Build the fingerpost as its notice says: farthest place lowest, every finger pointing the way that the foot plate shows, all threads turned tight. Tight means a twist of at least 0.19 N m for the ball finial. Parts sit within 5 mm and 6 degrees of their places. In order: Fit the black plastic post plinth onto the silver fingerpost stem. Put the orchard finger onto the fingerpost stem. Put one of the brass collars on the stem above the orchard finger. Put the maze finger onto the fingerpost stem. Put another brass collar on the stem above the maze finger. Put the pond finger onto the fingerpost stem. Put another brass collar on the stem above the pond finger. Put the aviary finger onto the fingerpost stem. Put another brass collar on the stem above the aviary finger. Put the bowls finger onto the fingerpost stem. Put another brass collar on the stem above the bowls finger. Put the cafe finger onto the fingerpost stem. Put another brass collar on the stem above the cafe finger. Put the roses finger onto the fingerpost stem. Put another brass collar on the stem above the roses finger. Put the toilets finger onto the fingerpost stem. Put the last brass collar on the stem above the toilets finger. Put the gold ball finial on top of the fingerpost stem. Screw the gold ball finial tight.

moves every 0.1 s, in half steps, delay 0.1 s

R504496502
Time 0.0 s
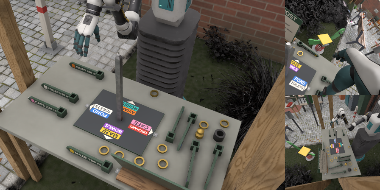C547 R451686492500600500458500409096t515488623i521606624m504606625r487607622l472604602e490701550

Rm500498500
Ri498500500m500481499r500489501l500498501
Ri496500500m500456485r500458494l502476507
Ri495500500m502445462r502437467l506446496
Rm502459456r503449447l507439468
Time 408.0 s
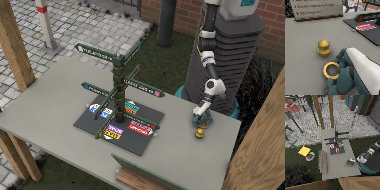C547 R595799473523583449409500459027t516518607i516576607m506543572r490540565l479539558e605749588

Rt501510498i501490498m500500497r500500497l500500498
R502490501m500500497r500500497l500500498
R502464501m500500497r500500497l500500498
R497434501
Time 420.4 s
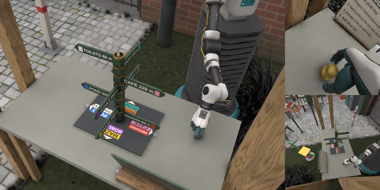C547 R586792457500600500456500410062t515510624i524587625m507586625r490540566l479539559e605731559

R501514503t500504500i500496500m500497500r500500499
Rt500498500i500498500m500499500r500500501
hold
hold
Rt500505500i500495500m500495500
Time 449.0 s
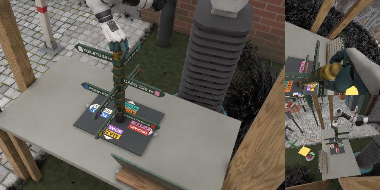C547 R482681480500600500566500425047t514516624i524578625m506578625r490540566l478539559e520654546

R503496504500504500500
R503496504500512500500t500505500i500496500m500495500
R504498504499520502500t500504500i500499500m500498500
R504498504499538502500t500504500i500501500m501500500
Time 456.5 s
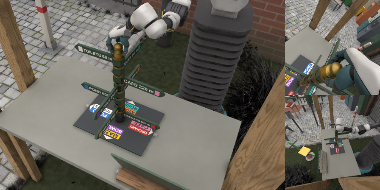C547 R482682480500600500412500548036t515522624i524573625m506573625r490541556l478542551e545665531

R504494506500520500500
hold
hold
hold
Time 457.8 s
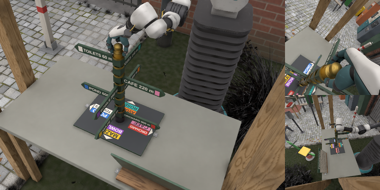C547 R482682480500600500405500531040t516520624i524575625m507574625r490543556l478542551e545669533

R503496504500408500500m500503500
R502496501500396500500t499498500
R502498501500388500500r500499502l500499502
R504496502500386500500t500499500m500501500r500499504l500499503
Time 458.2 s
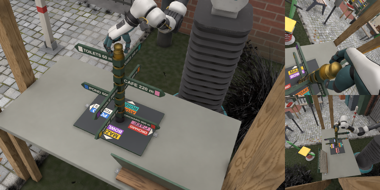C547 R482682480500600500407500463046t515517624i524578626m507577625r490543556l478542551e540682542

R504496502500384500500r500497505l501498506
R504496502500386500500r500499506l500499504
R504496502500384500500l500500502
R504496502499386497500r500501503l500500502
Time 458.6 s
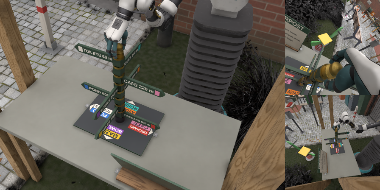C547 R482682480499600501453501411047t515516624i524578626m507578625r490540562l478540556e530684550

R504494502499386497500r500500502
R504496502499390497500r500500502
R504494502498410499500l500500502
R504494502498432499500r500499501
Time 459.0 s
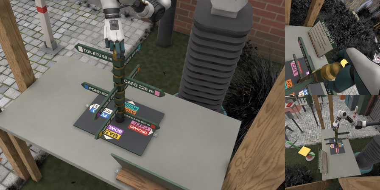C547 R482682480500600500534501406047t515516624i524578626m507578625r490541565l478540558e520670552

R504496502500444500500
R504496502500448500500l501499501
R504496502500462500500
R505496503500482500500
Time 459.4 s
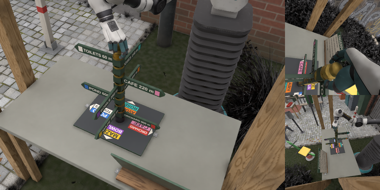C547 R481682480500600500565500424047t515516624i524578626m507578625r490540566l479539560e520655546

R504496504
hold
hold
R505498503500502500500t500505500i500495500m500495500
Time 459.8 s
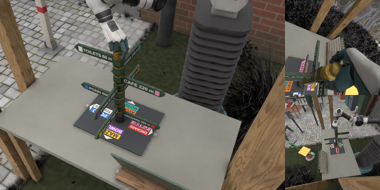C547 R481682480500600500566500425047t515516624i524578626m507578625r490540566l479539560e520654546

R505498503500504500500
R504498502500510500500t500505500i500495500m500495500
R503496504500520500500t500499500i500495500m500495500
R504496502499538502500i500499500m500495500
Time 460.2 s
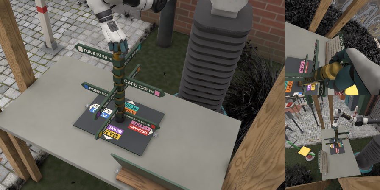C547 R481682480500600500561500421039t515519625i524573626m507573625r490540566l479539560e520658547

R505496503499556502500t500505499i499497499m500498499l500500499
R504498504500566500500t501514498i499494499m499495498r500501498l500500498
R502498505500580500500t502521496i499491498m499492497r500500497l501500497
R503496504500598500500t502516496r500500497
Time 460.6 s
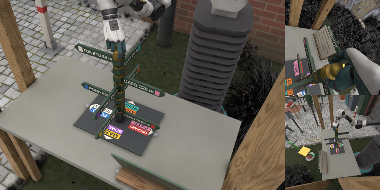C547 R482682480500600500520501402035t515522624i524572626m506572625r490540564l479539558e520674553

R504496502500612500500t501512497i499492498m500492497r500500497l501500497
R504496502500616500500t501513497i499490498m500491497r500500497
R502496501500616500500t501516497m500490497r500500497l500500498
R503496504500616500500t501514497i499491498m500492498r500500497l500500498
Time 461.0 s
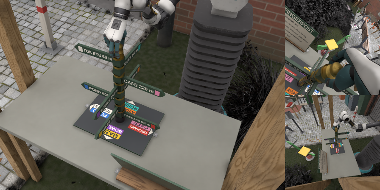C547 R482682480501600500445500417035t515522624i524571625m506572625r491540561l479539555e530684550

R503496504502616501500t501517496i498491498m499491497l500500498
R503496504502618501500t501518496i498490498r499501497l500501498
R503496504502616501500
R502496505501614503500l500501499
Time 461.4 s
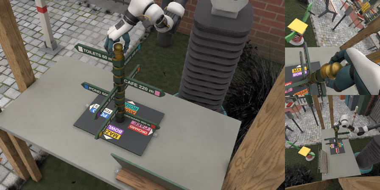C547 R482682480501600499402501482035t515522624i524571625m506572625r490540558l479540553e542680539

R502494505502602501500
R504494506502582501500m500491497r500501499l500501499
R504494506502568501500
R504496504502562501500
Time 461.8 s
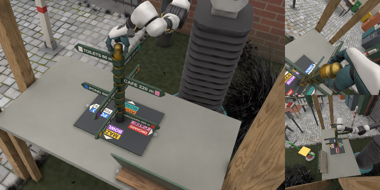C547 R482682480500600500409500542035t515522624i524571625m506572625r490541557l478541552e545665531

R504494504500544500500r500502499l500501499
R504494506500520500500
hold
hold
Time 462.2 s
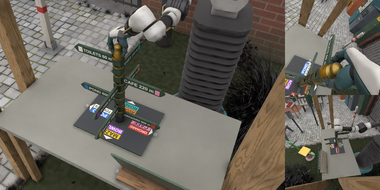C547 R482682480500600500420499559035t515522624i524571625m506572625r490543556l478542551e545656529

R504494504500484500500t501516497i498491498m500492498
R504494504500466500500t500507499i499496499m500496499
R504494504500446500500t499500500i500501500m500501500
R503496504500434500500t499498500i501502500m500503500
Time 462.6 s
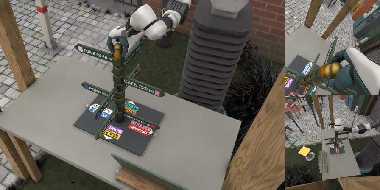C547 R482682480500600500409500542036t516521624i524572625m506572625r490543556l478542551e545665531

R503496504500422500500t498496500i500504500m500505500
R503496504501408498500t498495500i500505500m500505500r500499502l500499501
R501496503500394500500t499496500r500498506l501498505
R502496501500388500500t500498500r500499505l500499504
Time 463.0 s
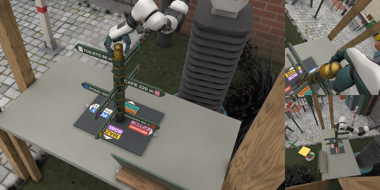C547 R482682480500600500402500481047t515516624i524577626m506578625r490542558l478541552e542680539

R502498501500386500500r500499503l501498504
R504496500500386500500t500501500r500500502l501499504
R504496502498386499500r500500502l501499504
R504496502498386499500r500500502
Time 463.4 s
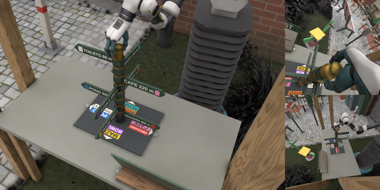C547 R482682480499600501437500422048t515515624i524578626m506578625r490541562l479539557e534684547

R504496502499386497500r500500502
R504494502499386497500r500500502l500500501
R504494502499390497500
R504494502499412497500r500499501
